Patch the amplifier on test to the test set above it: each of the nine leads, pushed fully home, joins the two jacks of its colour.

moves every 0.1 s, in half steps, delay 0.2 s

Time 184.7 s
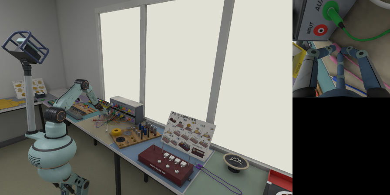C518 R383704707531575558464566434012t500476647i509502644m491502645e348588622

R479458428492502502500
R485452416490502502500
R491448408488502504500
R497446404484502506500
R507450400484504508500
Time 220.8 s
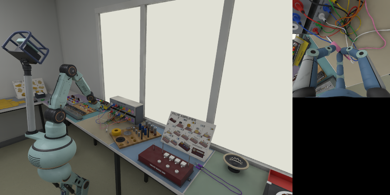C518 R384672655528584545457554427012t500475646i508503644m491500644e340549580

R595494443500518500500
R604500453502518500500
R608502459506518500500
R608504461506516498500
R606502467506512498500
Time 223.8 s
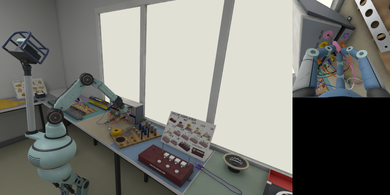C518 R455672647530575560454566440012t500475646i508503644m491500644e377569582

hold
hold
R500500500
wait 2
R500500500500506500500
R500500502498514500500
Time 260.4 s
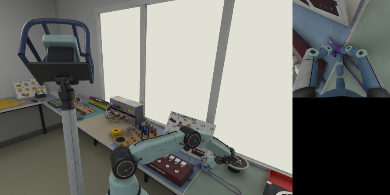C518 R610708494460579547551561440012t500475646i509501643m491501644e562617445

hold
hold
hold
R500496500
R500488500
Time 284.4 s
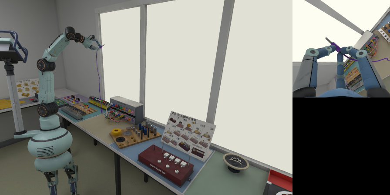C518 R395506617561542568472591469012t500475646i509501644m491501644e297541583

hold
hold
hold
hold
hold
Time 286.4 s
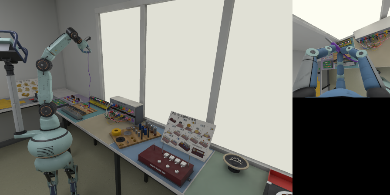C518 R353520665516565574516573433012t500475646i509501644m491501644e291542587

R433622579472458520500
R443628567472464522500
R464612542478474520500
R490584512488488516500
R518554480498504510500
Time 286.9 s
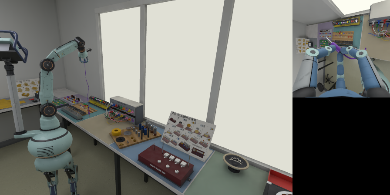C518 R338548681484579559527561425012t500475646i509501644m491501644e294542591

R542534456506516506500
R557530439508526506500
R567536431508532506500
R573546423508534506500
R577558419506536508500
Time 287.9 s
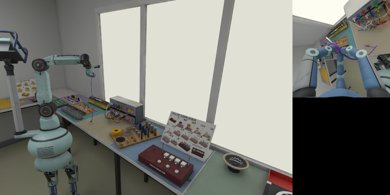C518 R371579648502570572478570432012t500475646i509501644m491501644e285541585

R579588431506532512500
R579590435504530514500
R581592439504528512500
R584590447504524510500
R584592455504520510500
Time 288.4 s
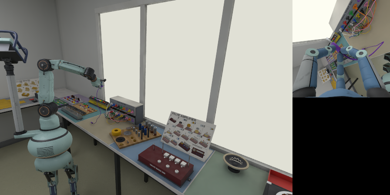C518 R393603630514566574452570447012t500475646i509501644m491501644e300542586

R584596467502518510500
R582598481502514508500
R576604493500512506500
R568610503500510506500
R560610513498506504500
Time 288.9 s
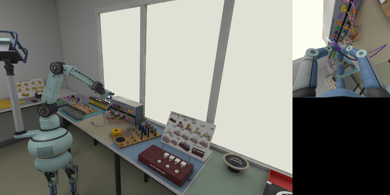C518 R417632623519566573438566457012t500475646i509501644m491501644e327549584

R554614519498504504500
R546610524496504502500
R542608526496504502500
R538604528494504500500
R536598530494502498500
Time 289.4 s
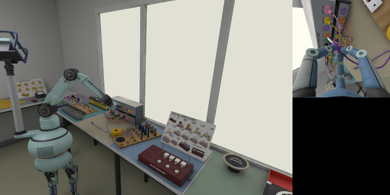C518 R431662628519568571434562458012t500475646i509501644m491501644e350563586

R532588532494502496500
R528578534494502494500
R526568536494502492500
R526562534494502492500
R522556532494500492500
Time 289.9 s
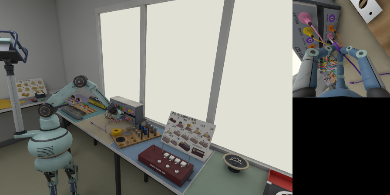C518 R439683635523571567435562456012t500475646i509501644m491501644e363577592

R520548528494500492500
R516532520494502494500
R508520512
R504508506
R502504502500500498500
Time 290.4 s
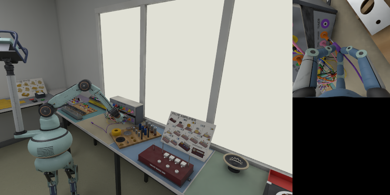C518 R443694641527573563438563453012t500475646i509501644m491501644e367586597

hold
hold
hold
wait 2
R506502502
R512504504
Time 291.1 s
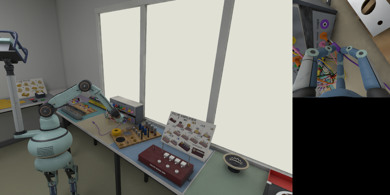C518 R444695642527573563439563453012t500475646i509501644m491501644e367586597

R520506508
R526508510
R528510512
R528510512
R528508514
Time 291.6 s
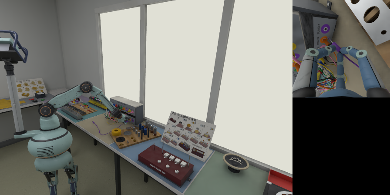C518 R449696644527573563439563453012t500475646i509501644m491501644e370591598

R524508514
R518504514
R514502514
R510500510
R506500506
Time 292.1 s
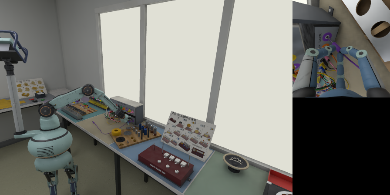C518 R455698648527573563439563453012t500475646i509501644m491501644e373597599

R504498502
hold
R500500500
hold
R502500502
R508498508
R512496516
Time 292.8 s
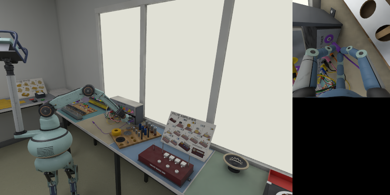C518 R456698648527573563439563453012t500475646i509501644m491501644e373597599

R516496520
R518498522500500500500
R520500524
R520496526500500500500
R524496530
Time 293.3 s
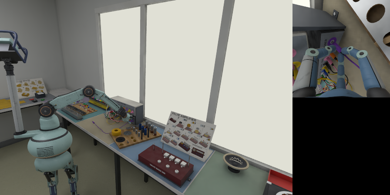C518 R459697651527573563438563453014t500475646i509506645m491506645e374601601

R526498534
R518500526
R510500516
R500508504
R490514492
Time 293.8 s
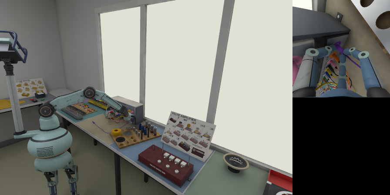C518 R462696654526574562438562452019t500475646i509511645m491511645e374603602

R490512492
R494506496i489496494m512496494
R496502498i489500495m511500495
hold
Ri489502496
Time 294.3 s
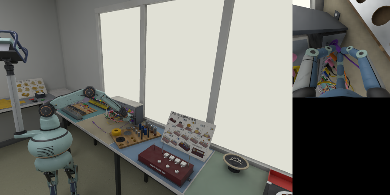C518 R460698653527573563438563453012t500475646i509502644m491501644e374601601

hold
Rt500505500i508508502m492509502
Ri511511502m489511503
R498500498i512511502m488512503
R498496498i506504502m493505502
R494490492i500500501m499500500
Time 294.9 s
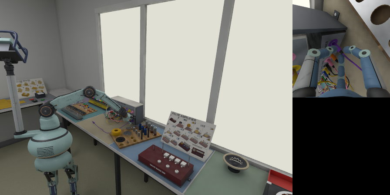C518 R460698653527573563438563453025t500480646i518511646m483511646e374601601

R484478480498498500500i498498500m502498500
R472466468496494498500m502498500
R456454452494488494500
R439446439492482492500i499499500m501499500
R421450441488472490500
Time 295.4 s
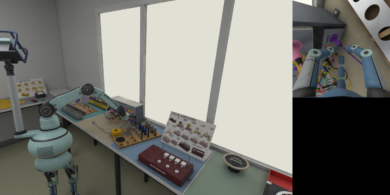C518 R452689644526574562444563447025t500480646i518511647m482511647e370591598

R404458449486466490500
R386470467488460492500
R374480485490454494500
R368492501492450494500
R364500513492448494500
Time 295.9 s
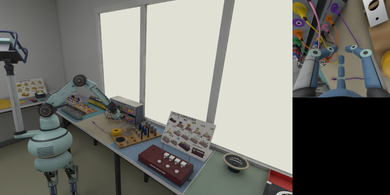C518 R423681634512579561472561426024t500480646i517510647m483510647e356571593

R366512525494444496500
R370520533498440498500
R374528539500436498500
R374534543502434498500
R382534543504436498500
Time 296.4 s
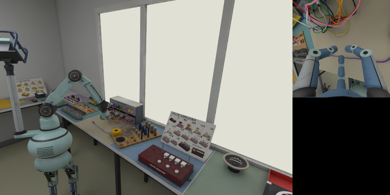C518 R386685642484581557518559421024t500480646i517510647m483510647e347564599

R398528539506444500500
R428520529506458500500
R456512516504474500500
R478506508502486500500
R490504504
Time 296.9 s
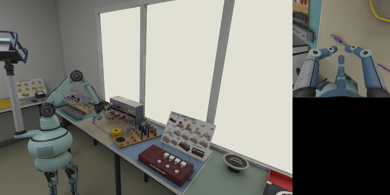C518 R365691649464579549547561436023t500480646i517510647m483510647e345567608

hold
hold
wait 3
R496508506
R490518516500498502500
R480532528500496502500
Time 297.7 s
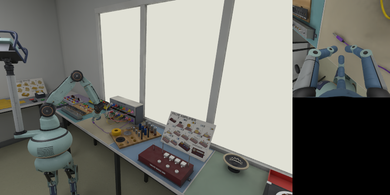C518 R365692650463579549547561437023t500480646i517510647m483510647e346567610

R476542536500496500500
R478542532
R484538524500498498500
R490534514
R494528508
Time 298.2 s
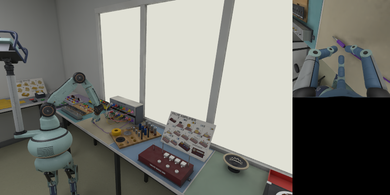C518 R359702658461579548549561438023t500480646i517510647m483510647e348574617

R498522502
R500518500
R500514500
R498512502
R498510502i501504501m499504501
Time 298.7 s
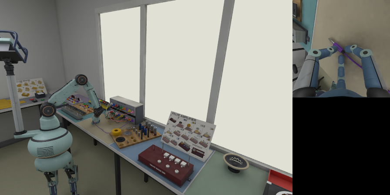C518 R359707658462579548549561438021t500480646i517507646m483507646e350578619

Ri501506502m499506502
Ri502507502m498507502
Ri503508503m498508503
Rt500495501i489497500m511497500
Ri478491489m522491489
Ri480492489m520492489
Ri486497492m514496492
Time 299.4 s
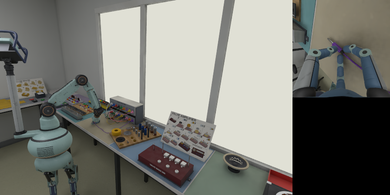C518 R359708658462579548549561438015t500478647i512504645m488504645e351579620

Ri487500494m513500494
Rt500500499
Rt500500498
Rt500500499
hold
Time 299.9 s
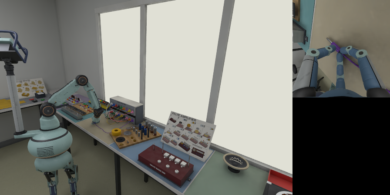C518 R358709659462579548549561438012t500475647i509500643m491501643e351579620

Rt500500501
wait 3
R500496500
R502490498
R506478498500504500500
R510466498498508498500
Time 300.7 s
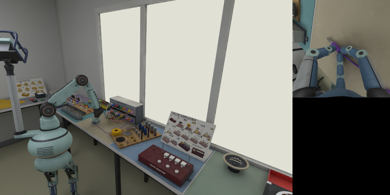C518 R359707658462579548549561438012t500475647i509501643m491501643e350578620

R518452498496516496500
R530438498496524494500
R546428492498534492500
R558426485498540490500
R568424481500542488500
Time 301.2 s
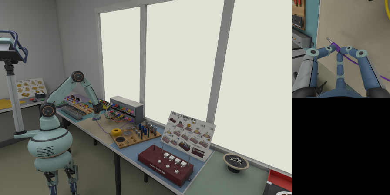C518 R368691657478582553536558427012t500475647i509501643m491501643e342566613

R576424481502542488500
R582430481502542490500
R590438481502542492500
R596450485504542492500
R600460489506540492500
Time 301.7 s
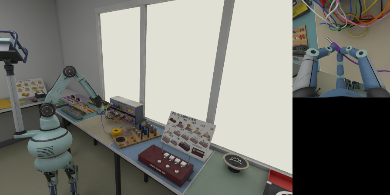C518 R391673652507582557510557418012t500475647i509501643m491501643e332556603

R600468491506540494500
R598474493506538496500
R588482501508536500500
R576494509508534502500
R560508515506532504500
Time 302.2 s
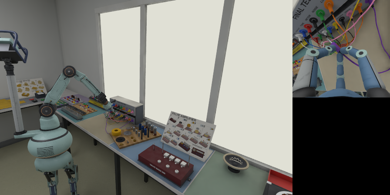C518 R417665651529578556483562423012t500475647i509501643m491501643e336557601

R546518522506528506500
R542522526508528506500
R540522524508528506500
R536520522508526506500
R532518520506522506500
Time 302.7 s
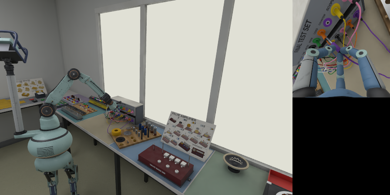C518 R429669656538576552462564434012t500475647i509501643m491501643e343564606

R524512514504516504500
R516506508504510502500
R506502504502506500500
R502502502
hold
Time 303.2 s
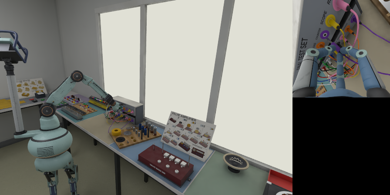C518 R435672659543576550451565442012t500475647i509501643m491501643e346567608

hold
hold
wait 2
R502498502500500502500
R506498506498502504500
R508500510496502504500
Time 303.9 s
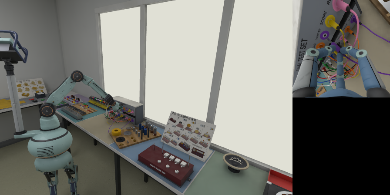C518 R435672660542576550451565442012t500475647i509501643m491501643e347568608

R510500514496502504500
R512498514
R510498512498500500500
R506500508
R504500506
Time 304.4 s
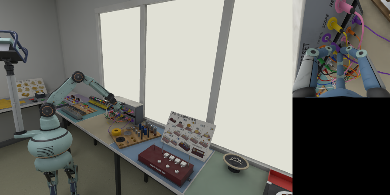C518 R438672663541578547448562441012t500475647i509501643m491501643e348570610

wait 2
R500500500
hold
R502500502
R508498508
R512496514
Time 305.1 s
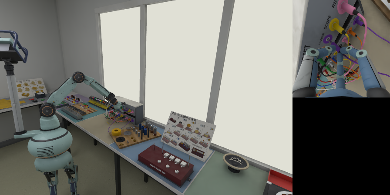C518 R438672664541578547448562441012t500475647i509501643m491501643e348570611

R516496518
R518498522
R518498522
R520496524
R522496526
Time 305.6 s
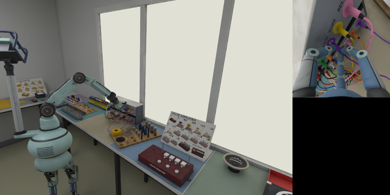C518 R442671667541579547448562441013t500475647i509504644m492504644e350573612

R522496524
R518498518
R514502514
R502508502
R492514490
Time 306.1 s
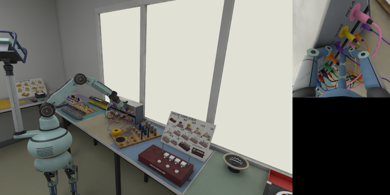C518 R444670670540579546448562441018t500475647i508510645m491511645e351575613

R492512490i487492493m513492493
R496508494i487498494m512498494
R498504496
R498502498
hold
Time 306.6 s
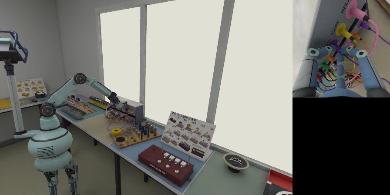C518 R442672668541578547449562441012t500475647i508502644m492502644e350573613

hold
Rt500494500i521516503m479516503
Rt500486500i532523502m468523502
Ri536525501m464524501
R500498500i516510500m483510500
Ri504502500m493504500
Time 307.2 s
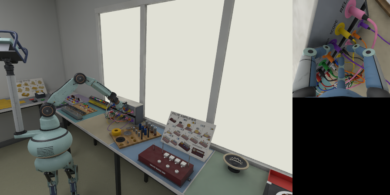C518 R442672668541578547448562441058t500464647i533520646m468519646e350573612

R500500500i499498501m499500500
Ri499498501m500499501
Rm500498501
Ri500498501m501498501
Rm502497500
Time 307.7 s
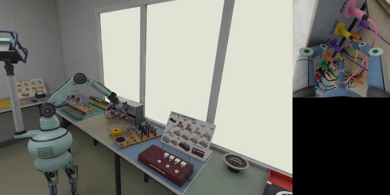C518 R442672668541578547448562441064t500462647i534520647m463522647e350573612

R500498500m502497500
R498492498i501498500m503496500
R494482492
R486466486m502496500
R472448478m501498500
R456430468i499501500m501500500
R440416459
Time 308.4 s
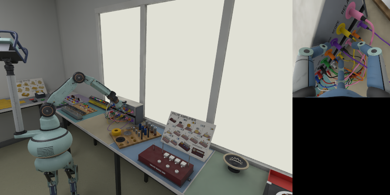C518 R440666666541578547449562441061t500462647i534518647m466518647e345567610

R424406453500498498500m500501500
R411412447
R401424441
R399444441500500502500
R401464443500500504500
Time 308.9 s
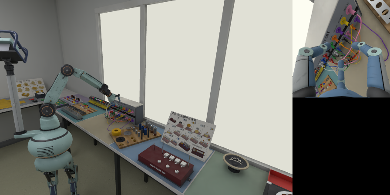C518 R420643653542577548450564441061t500462647i534519647m467519647e320549598

R418480451498500504500
R442490465
R468496480
R488500492
hold
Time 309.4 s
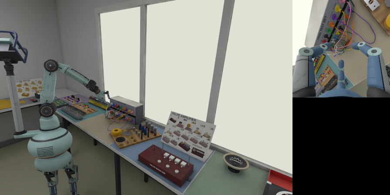C518 R399636640542578547449563441061t500462647i534519647m467519647e301543590

R500502500500500502500
hold
hold
hold
hold
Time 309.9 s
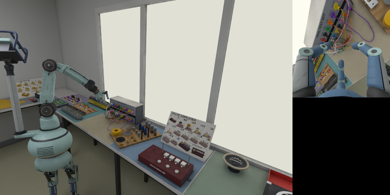C518 R398636640541578547449562441061t500462647i534519647m467519647e301543590

hold
hold
hold
hold
hold
